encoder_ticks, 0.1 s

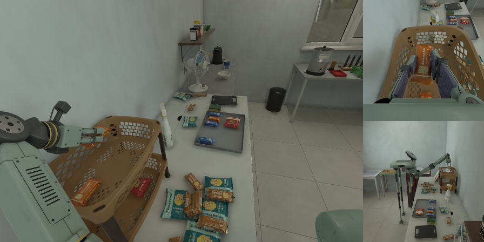R joints -6 120 63 30 55 93 46, 807 -300 1304, 5 -79 -61, -100 -1 -7, 32. Torso joints 619. Base. Camera 394 35 1627, 25 -79 -56, -96 -25 -7
1980,3413,2764,2391,2674,3108,2573,32,619,0,0,2048

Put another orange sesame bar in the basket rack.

1906,3364,2767,2553,2680,3059,2520,31,619,0,0,2048
